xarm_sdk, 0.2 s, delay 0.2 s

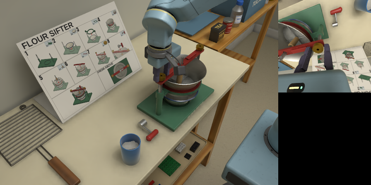R 457 216 1015, 0 1 -100, 6 100 1, 36. Camera 101 701 1509, 49 -55 -68, -75 -66 0
arm.set_servo_cartesian([456.9, 215.7, 1015.0, 179.7, -0.1, 176.5])
arm.set_gripper_position(424)

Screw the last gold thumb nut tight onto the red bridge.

arm.set_servo_cartesian([445.3, 210.3, 1014.3, 179.7, 0.3, 226.1])
